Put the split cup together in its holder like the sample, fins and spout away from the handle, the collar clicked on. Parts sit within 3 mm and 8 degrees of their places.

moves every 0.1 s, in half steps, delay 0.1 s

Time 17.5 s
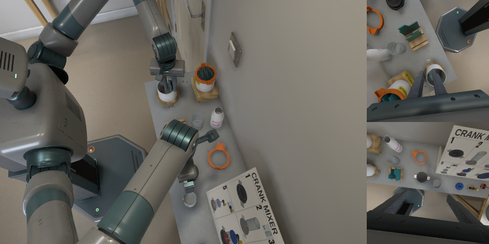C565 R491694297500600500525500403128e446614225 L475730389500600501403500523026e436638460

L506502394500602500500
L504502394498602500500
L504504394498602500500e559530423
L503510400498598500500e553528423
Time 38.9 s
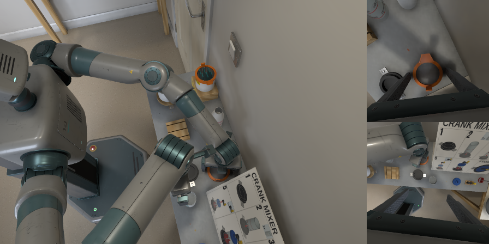C565 R488694288500600500519500402128e438613220 L525765313500600500600500490116e467675372

L498498502500500500460
L498498502498500500460
L496498502498500500490
L496498502500500500490
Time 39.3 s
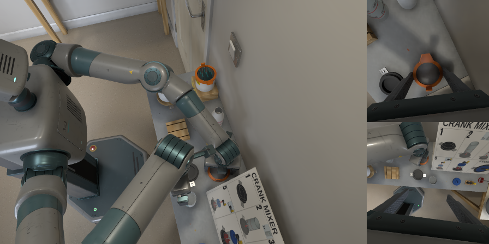C565 R488694288500600500519500402128e438613220 L525765313500600500600500490095e467675372

L496498502500500500490
hold
L498498502
hold
hold
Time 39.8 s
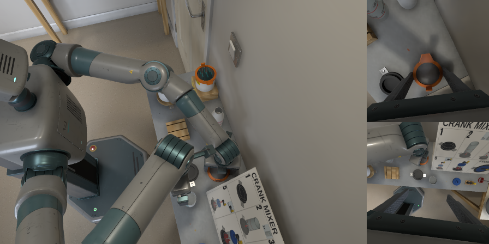C565 R488694288500600500519500402128e438613220 L525765313500600500600500490095e467676372

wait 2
L498484502
L498466502
L498430502
L496398504
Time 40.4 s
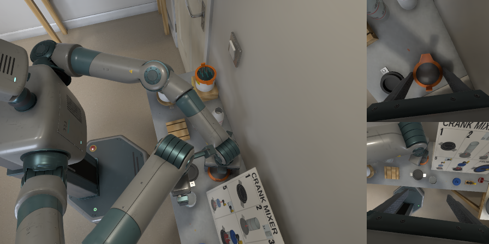C565 R488694288500600500519500402128e438613220 L525762313500600500600500490095e467673373

L496366504
L491354507500504500500
L482362524500518502500
L467382547502536502500
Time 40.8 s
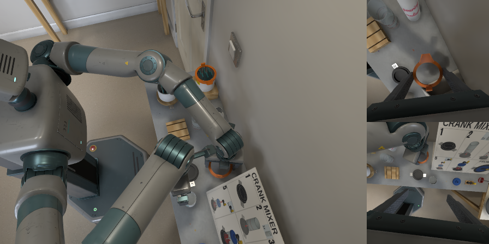C565 R488694288500600500519500402128e438613220 L525741313501600500599499489095e465659375

R498498502 L450416578502562502500
L436446600504582502500e500446629
L429472616504594504500
L424486619504598504500
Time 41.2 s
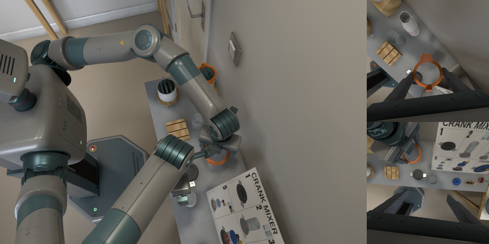C565 R488694288500600500519500402128e438613220 L517727326501600501589500454095e465647395

L422494621503600506500
L422498621503600506500
L422500621503600508500
L422500623503600508500
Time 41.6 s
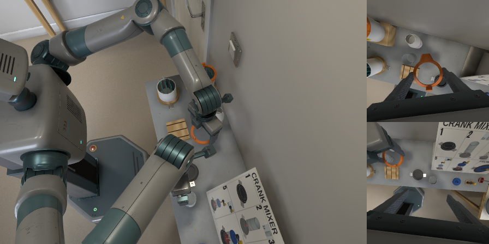C565 R488694288500600500519500402128e438614220 L505726346500600503549503413095e462645419

L422500623503600508500
L422502623501600508500
L422502623501602508500
L422502623501602510500e451518620
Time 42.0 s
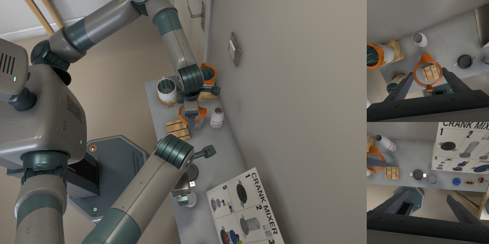C565 R488694288500600500519500402128e438614220 L492726366499600505493505400095e456647441

L422500623503600510500
L422500621503600510500
L422504621503600510500
L424512619501598512500
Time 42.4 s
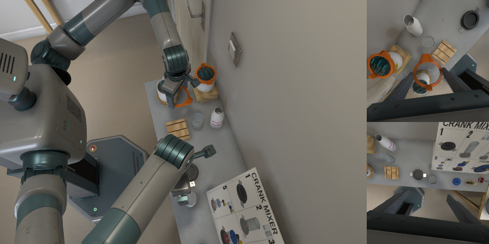C565 R488694288500600500519500402128e438614220 L480726386498600507439504421095e446650461

L432526606501586510500
L444538587501572510500
L463546557501546506500e467536547
L479542530502524504500
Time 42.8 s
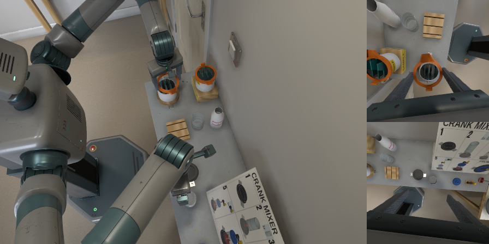C565 R488694288500600500519500402128e438614220 L469730403497600509409501459095e436657475

L491530511
hold
hold
hold
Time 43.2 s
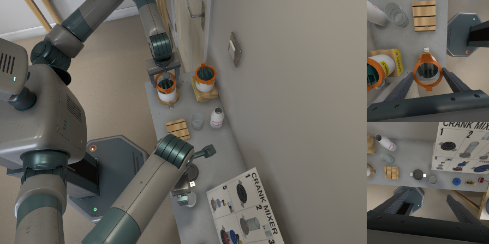C565 R488694288500600500519500402128e438614220 L468735406496599510406500465095e436659476

hold
L498504500
L500512500500502500500
L498524498
L498530498
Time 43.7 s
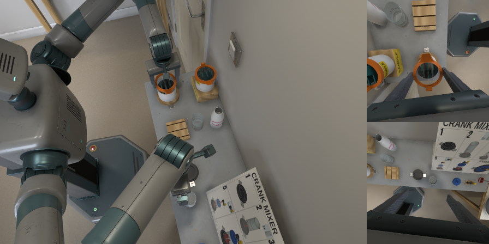C565 R488694288500600500519500402128e438614220 L468737406496599510406500466095e436660476

L498530498
L498524500
L498516500
L498510500
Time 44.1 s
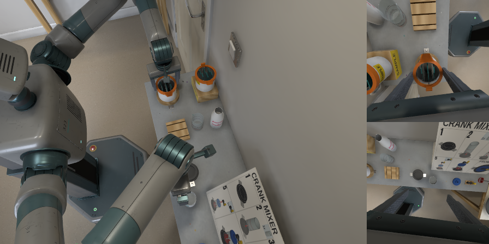C565 R488694288500600500519500402128e438614220 L468742405496599510406500466095e437663476

L498506502
L498502504
L495500506
hold
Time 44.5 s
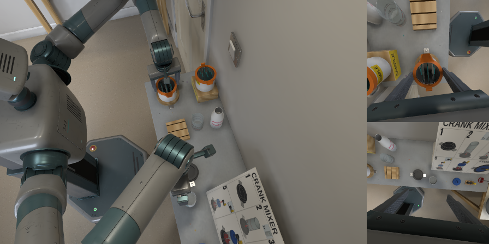C565 R488694288500600500519500402128e438614220 L468743406496599510406500466095e437664476

L496500504496500498500
L498502502490500495500
L498504502484500495500
L498504502484500495500
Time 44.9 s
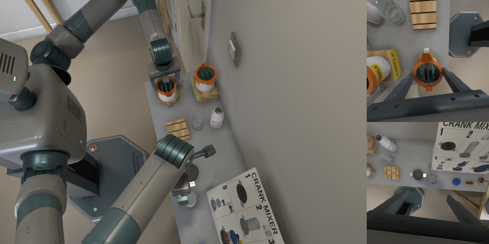C565 R488694288500600500519500402128e438614220 L468743406497600507406500466095e434665479

L498504500488500497500
L498504500
L498508498
L498512498
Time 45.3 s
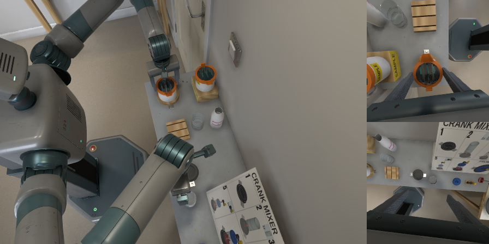C565 R488694288500600500519500402128e438614220 L468744406499600501406499466095e432667482

L498514500
L498514500
L498520502
L498524502
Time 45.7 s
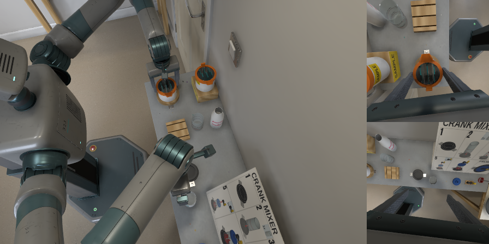C565 R487694288500600500519500402128e438614220 L468745406500600501406500466095e432668482

L498526502
hold
hold
hold
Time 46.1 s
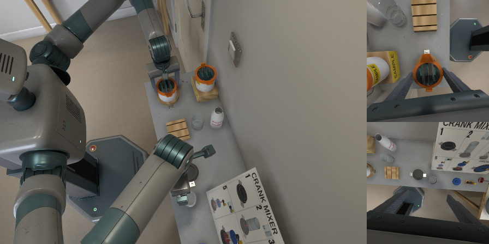C565 R487694288500600500519500402128e438614220 L468746406499600501406500466095e432669482

L498516502500502500500
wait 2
L496510502
L496504502e500498500
L498500502e500492498
L498496500
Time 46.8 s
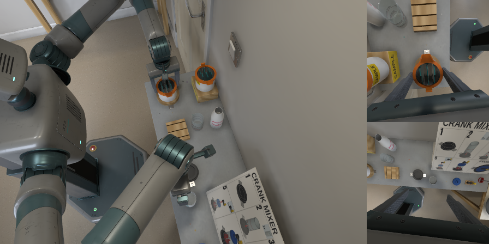C565 R488694288500600500519500402128e438614220 L468746406500600501406500466095e432668482

L498492500
L496490500
hold
hold
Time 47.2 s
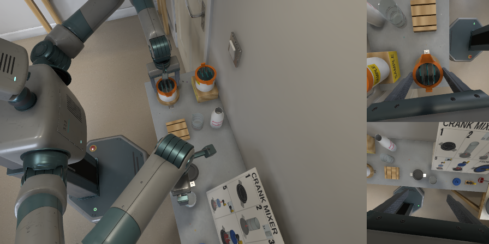C565 R488694288500600500519500402128e438614220 L468746406499600501406500466095e432667482

hold
L498496500
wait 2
L498500500
L498502500
L498504500
